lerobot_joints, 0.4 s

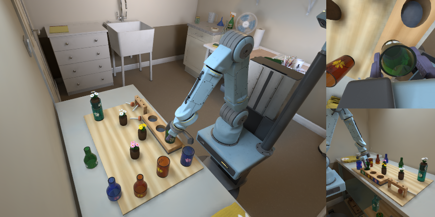R joints 3 16 -2 139 -62 21 96, 419 -78 92, 22 -28 -93, -79 -62 1, 57. Torso joints 442. Base. Camera 790 405 762, -44 -65 -62, -85 52 6
{"j1.pos": 2.9, "j2.pos": 16.4, "j3.pos": -1.5, "j4.pos": 139.4, "j5.pos": -62.1, "j6.pos": 20.8, "j7.pos": 96.0, "grip.pos": 80, "t1.pos": 441.7, "forward.pos": 0.0, "left.pos": 0.0, "turn_left.pos": 0.0}

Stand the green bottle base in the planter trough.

{"j1.pos": 2.6, "j2.pos": 16.6, "j3.pos": -1.9, "j4.pos": 139.5, "j5.pos": -62.6, "j6.pos": 20.5, "j7.pos": 96.7, "grip.pos": 95, "t1.pos": 441.8, "forward.pos": 0.0, "left.pos": 0.1, "turn_left.pos": 0.0}
